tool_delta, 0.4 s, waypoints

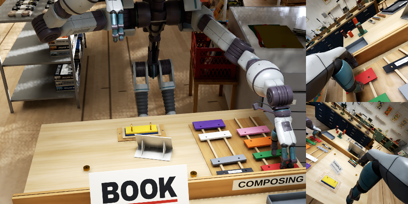R -160 525 1510, 0 100 0, 16 0 -99, 119, tips 21 -14 152, 30 130 154, 6 130 155. L 492 944 1162, -1 100 0, -19 0 98, 64, tips 21 -16 153, 30 -100 155, 6 -100 155. Base. Camera 1022, -1 50 86, 100 2 0

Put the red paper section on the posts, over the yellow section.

R500500500500500500500 L487489501501499500500t500500500i500500500 B500500500
